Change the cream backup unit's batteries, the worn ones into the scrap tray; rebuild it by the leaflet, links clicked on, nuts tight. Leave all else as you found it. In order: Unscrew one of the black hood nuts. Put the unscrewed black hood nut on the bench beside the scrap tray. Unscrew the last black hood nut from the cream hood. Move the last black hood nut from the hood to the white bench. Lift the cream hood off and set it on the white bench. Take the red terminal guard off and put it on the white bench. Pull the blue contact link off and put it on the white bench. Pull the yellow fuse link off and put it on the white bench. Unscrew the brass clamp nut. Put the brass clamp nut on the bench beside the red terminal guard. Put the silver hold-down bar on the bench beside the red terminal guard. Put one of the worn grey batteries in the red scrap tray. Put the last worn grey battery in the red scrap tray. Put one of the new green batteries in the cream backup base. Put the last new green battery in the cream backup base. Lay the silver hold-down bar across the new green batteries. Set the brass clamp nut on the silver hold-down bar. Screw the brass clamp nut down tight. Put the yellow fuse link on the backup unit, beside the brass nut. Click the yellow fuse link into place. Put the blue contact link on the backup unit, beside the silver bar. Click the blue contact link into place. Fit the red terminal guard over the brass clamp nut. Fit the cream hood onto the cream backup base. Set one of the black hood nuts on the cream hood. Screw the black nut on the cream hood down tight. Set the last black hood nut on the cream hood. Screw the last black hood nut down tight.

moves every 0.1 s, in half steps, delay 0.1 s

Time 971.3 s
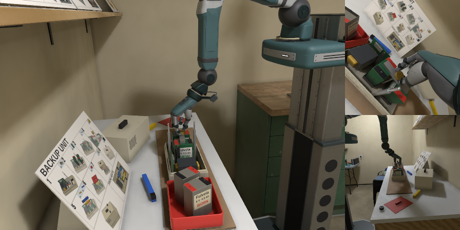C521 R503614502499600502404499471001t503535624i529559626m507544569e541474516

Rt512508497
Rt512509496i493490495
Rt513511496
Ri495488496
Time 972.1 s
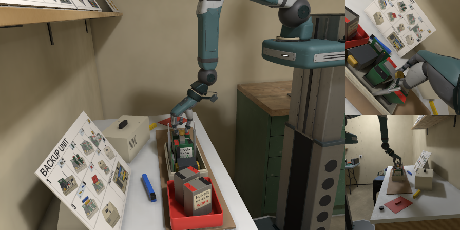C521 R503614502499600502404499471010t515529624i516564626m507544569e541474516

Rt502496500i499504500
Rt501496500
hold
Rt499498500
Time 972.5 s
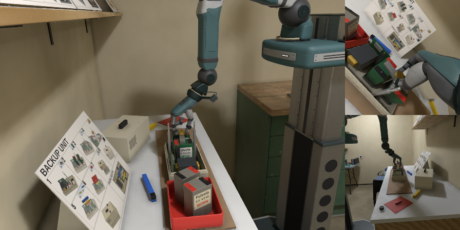C521 R503614502499600502404499471014t517526624i515567626m507544569e541474516

hold
Rt500501500
Rt499500500m500500502
Rm499499504
hold
Rt499504500i500493499m500500503
Rm500500502
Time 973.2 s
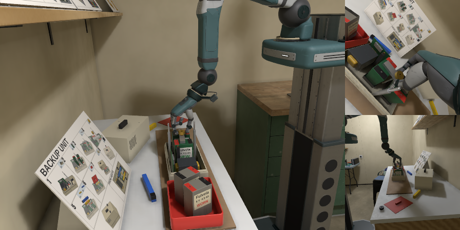C521 R503614502499600502404499471016t516525624i515568626m506543573e541474516

Ri501494500
Rt500501500i500498500
Rt500505499i501494498m500500499
Rt501510497i502489496m500500497
Rt501512497i502487496
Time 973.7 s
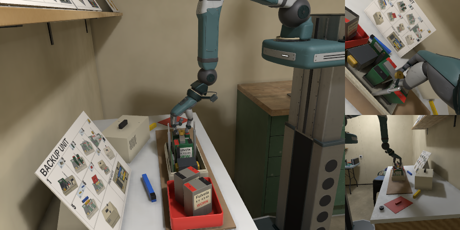C521 R503614502499600502404499471011t515528624i515564626m506543574e541474516

Rm500500497
Rt501512497i502487496m500500497
Rt501509498i502489497m500500497
Rt500505499i501493498m500500497
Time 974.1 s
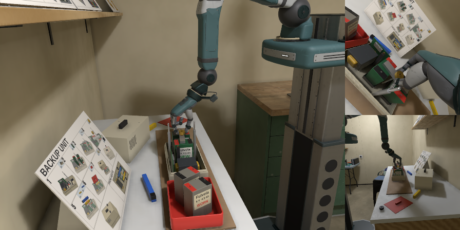C521 R503614502499600502404499471010t515529624i515564625m506544570e541474516

Rt500504499i500494499m500500497
Rm500500497
hold
Rm500501498
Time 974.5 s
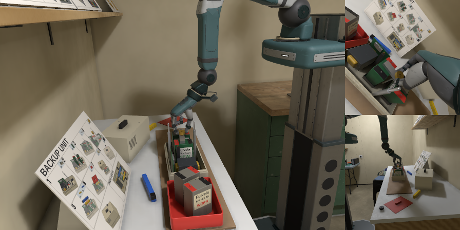C521 R503614502499600502404499471011t515528624i515564626m506544567e541474516

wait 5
Rt500508498i501492498m500500501
Rt500497500i500503500m500500502
Rt499495500i501505500m500500503
Rt494496500i506503500m500500503
Rt488501500i512499500
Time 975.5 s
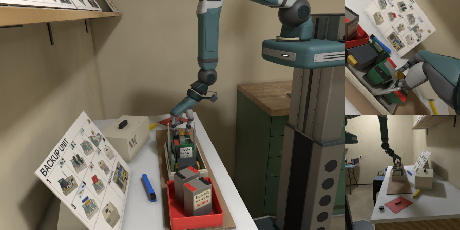C521 R503614502499600502404499471016t515525624i516567626m507545567e541474516

Rt485506500i514494500m500500502
Rt489508500i510493500m500500502
Rt498509500i503491499
Rt506512499i495488497
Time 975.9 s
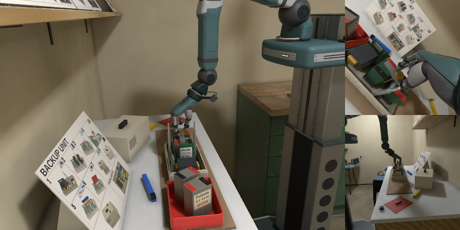C521 R503614502499600502404499471008t499531624i531562626m506545570e541474516

Rt511514498i492486496m500500501
Rt511508499i493489497
Rt511507499i494490497
Rt511508499m500500501
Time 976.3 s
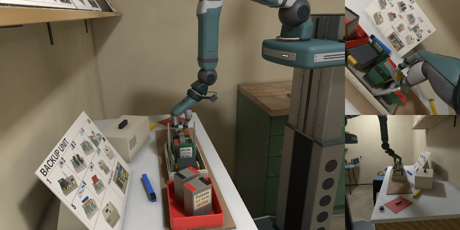C521 R503614501499600502404499471002t503535624i527559626m506545571e541474516

Rt512509498i495490496
Rt512510497i494489495
Rt513510496i494489495
Rt513511496i494488495
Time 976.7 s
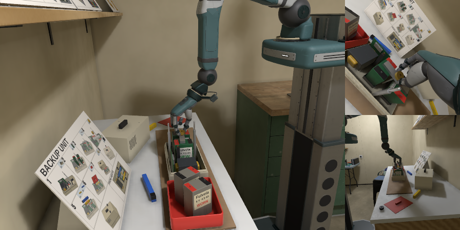C521 R503614501499600501404499471006t506532624i523562626m506545572e541474516

Ri495487495
Rt510514496
Rt503499500i497501500
Rt501496500i499504500
